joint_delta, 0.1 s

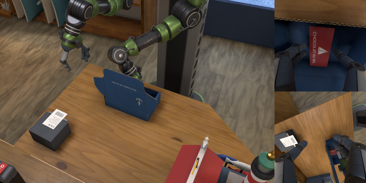R joints -3 10 107 -11 -79 -164, 578 -218 220, 0 0 -100, -97 25 0, 70, tips 0 -44 146, 12 42 147, -12 42 147. L joints -33 21 62 -33 -103 -58, 510 9 40, 3 -2 -100, 0 100 -2, 70, tips 0 44 145, 12 -43 147, -12 -43 147. Torso joints 781. Base. Camera 1255 443 1014, -59 -33 -73, -46 89 -2

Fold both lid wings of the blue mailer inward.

R500500501500500500480t500512500i500488500m500488500 L498485563490465472496t500496500i500504500m500504500 B500500500
